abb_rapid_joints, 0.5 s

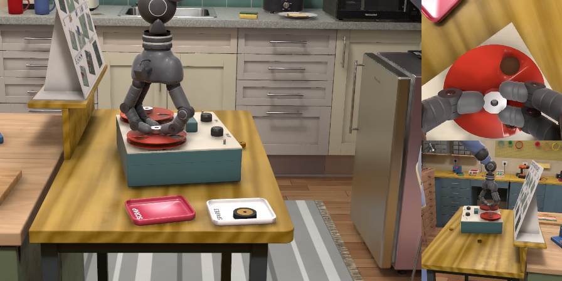R joints 143 -6 -147 104 -20 40 -147, 721 81 101, 0 0 -100, 96 -26 0, 15, tips 0 -20 158, 15 18 160, -15 18 160. Torso joints 549. Base. Camera 355 1443 512, 18 -94 -29, -98 -19 2
MoveAbsJ [143.4,-6.1,-147.3,103.8,-19.5,40.2,-147.3], vmax, fine, tool0;
g_MoveTo 14.8;
Set_thumb [0.0,-19.6,157.9];
Set_index [15.2,17.5,160.1];
Set_middle [-15.2,17.8,159.9];
Set_torso [549.0];
Set_base [0.0,0.0,0.0];

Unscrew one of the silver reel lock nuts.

MoveAbsJ [141.4,-3.5,-143.7,103.4,-25.4,39.7,-135.1], vmax, fine, tool0;
g_MoveTo 24.0;
Set_thumb [0.0,-25.1,157.2];
Set_index [15.2,22.4,159.8];
Set_middle [-15.2,23.0,159.6];
